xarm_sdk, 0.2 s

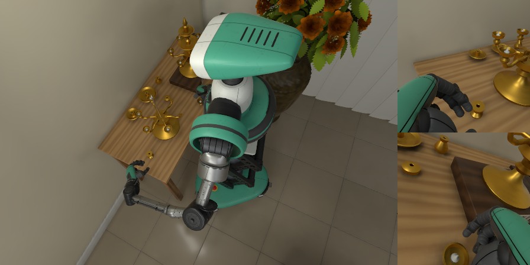R 239 -273 763, 13 11 -99, 65 -76 0, 40, tips 15 9 124, 15 85 126, 6 44 74, -10 40 66, -22 40 59. L 404 241 859, -27 -60 -75, -89 46 -5, 24, tips 14 -27 124, 24 -66 125, 7 -66 125, -10 -40 66, -22 -40 60. Base. Camera -61 537 2022, 18 -41 -89, -97 -23 -9
right.set_servo_cartesian([238.7, -273.3, 762.8, 179.9, -9.9, 40.9])
right.set_gripper_position(356)
right.move_thumb(14.9, 8.8, 124.3)
right.move_index(15.1, 84.5, 125.7)
right.move_middle(6.4, 43.6, 74.0)
right.move_ring(-10.2, 40.3, 65.7)
right.move_little(-21.7, 39.5, 59.3)
left.set_servo_cartesian([404.1, 240.9, 858.7, -176.3, -41.4, -119.8])
left.set_gripper_position(210)
left.move_thumb(14.4, -27.3, 124.2)
left.move_index(23.7, -65.8, 125.4)
left.move_middle(6.5, -66.2, 125.1)
left.move_ring(-9.7, -39.8, 65.8)
left.move_little(-21.8, -39.6, 59.5)
base.move(0.0, 0.0, 0.0)

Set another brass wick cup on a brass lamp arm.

right.set_servo_cartesian([239.1, -271.9, 751.9, 179.9, -9.9, 40.9])
right.set_gripper_position(355)
right.move_thumb(14.9, 8.4, 124.2)
right.move_index(15.1, 84.2, 125.7)
right.move_middle(6.4, 43.7, 73.9)
right.move_ring(-10.3, 40.4, 65.0)
right.move_little(-21.0, 39.6, 58.7)
left.set_servo_cartesian([403.9, 241.0, 858.8, -176.3, -41.4, -119.8])
left.set_gripper_position(213)
left.move_thumb(14.5, -27.2, 124.2)
left.move_index(24.1, -66.7, 125.2)
left.move_little(-21.7, -39.6, 59.6)
base.move(0.0, -0.1, 0.0)
